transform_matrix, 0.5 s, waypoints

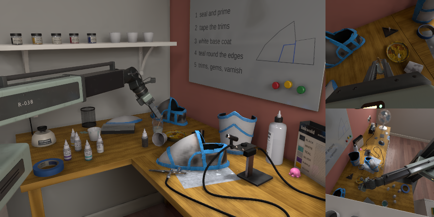R 711 -546 108, 14 -52 -84, -97 -26 -1, 21. Camera -580 -437 496, 96 -10 -26, -11 -99 -1
matrix: 0.211 -0.967 0.144 0.711 -0.812 -0.255 -0.525 -0.546 0.544 -0.007 -0.839 0.108; gripper: 0.021

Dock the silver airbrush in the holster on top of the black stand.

matrix: 0.175 -0.974 0.147 0.654 -0.689 -0.227 -0.688 -0.539 0.703 0.019 -0.711 0.139; gripper: 0.028
